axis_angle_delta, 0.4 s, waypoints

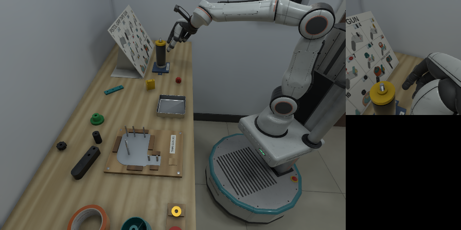R 461 -509 1004, 49 -20 -85, -34 -94 2, 47, tips 21 19 176, 21 114 178, 9 62 105, -14 57 94, -30 55 84. Base. Camera 815 475 1481, -26 -66 -70, -94 35 2

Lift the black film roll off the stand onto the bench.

position: 4.0 -1.9 -0.6; rotation: -0.22 0.23 -0.95 1.6; gripper: 3.7; thumb: 0.0 0.8 0.0; index: 0.0 -0.6 0.0; middle: 0.0 0.0 0.0; ring: 0.0 0.1 -0.1; little: 0.0 0.0 0.0
base: 0.0 0.0 0.0
